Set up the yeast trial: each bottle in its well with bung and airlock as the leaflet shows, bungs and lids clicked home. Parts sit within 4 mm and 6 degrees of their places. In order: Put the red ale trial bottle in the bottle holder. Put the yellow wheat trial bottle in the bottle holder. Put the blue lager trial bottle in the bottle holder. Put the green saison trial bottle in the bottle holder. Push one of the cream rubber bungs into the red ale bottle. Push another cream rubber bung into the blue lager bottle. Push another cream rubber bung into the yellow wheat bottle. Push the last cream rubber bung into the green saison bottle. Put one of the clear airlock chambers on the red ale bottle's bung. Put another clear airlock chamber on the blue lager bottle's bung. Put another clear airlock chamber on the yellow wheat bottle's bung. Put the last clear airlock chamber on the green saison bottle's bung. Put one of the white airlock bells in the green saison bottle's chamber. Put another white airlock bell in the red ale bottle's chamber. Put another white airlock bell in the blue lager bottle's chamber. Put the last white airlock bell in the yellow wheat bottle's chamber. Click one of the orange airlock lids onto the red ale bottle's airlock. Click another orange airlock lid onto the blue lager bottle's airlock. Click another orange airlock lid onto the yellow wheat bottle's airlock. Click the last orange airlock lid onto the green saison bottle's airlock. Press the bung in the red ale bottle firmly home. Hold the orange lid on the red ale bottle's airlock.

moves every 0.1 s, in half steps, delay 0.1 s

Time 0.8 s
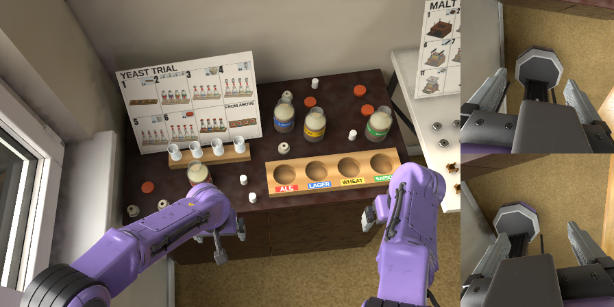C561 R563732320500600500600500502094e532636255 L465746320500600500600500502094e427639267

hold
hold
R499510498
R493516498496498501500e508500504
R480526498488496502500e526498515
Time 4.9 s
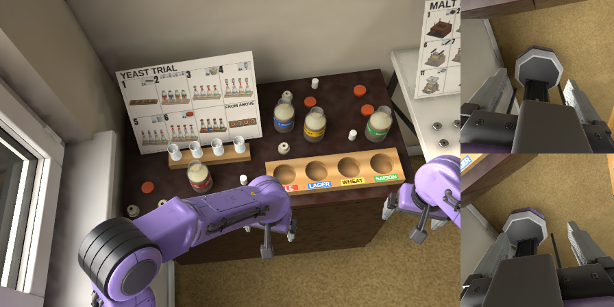C561 R581732318500600500595500469094e593648237 L501746322500600500595500468094e450639286

B500500419
B500500421
B500500425
B500500430
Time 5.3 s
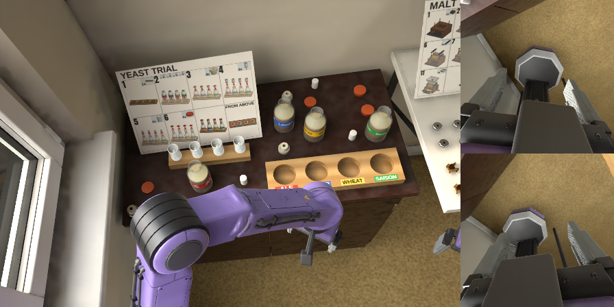C561 R602732294500600500585500447094e595648213 L526746316500600500585500447094e467639293

B500500437
B500500446
B500500456
R497510503 B500500466
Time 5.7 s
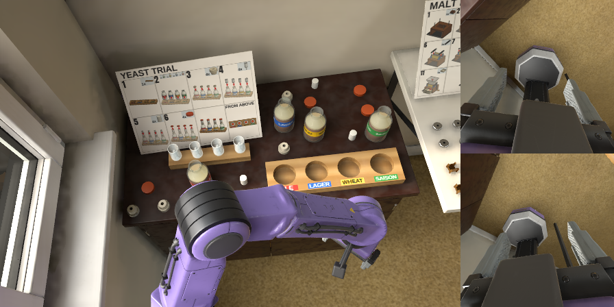C561 R613732275500600500576500435094e594648199 L541746309500600500575500434094e477639295

B500500478
L497510503 B500500490
R498510504 B504500498
B512500500
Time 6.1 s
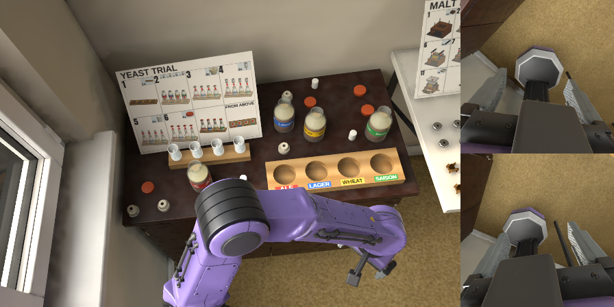C561 R616732266500600500571500429094e592648191 L547746305500600500570500429094e483639296

B523500500
B534500500
R507514505 B544500501
B552500501
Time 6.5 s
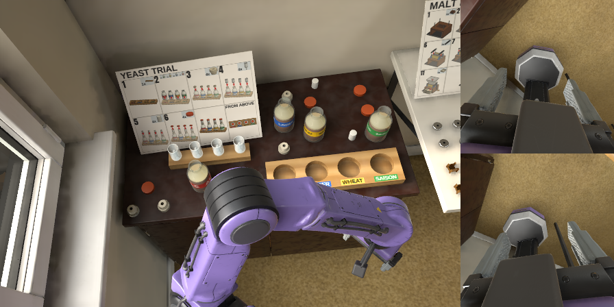C561 R622732272500600500571500429094e598648198 L553745311500600500570500429094e489639302

B558500500
B564500500
B568500500
B570500500
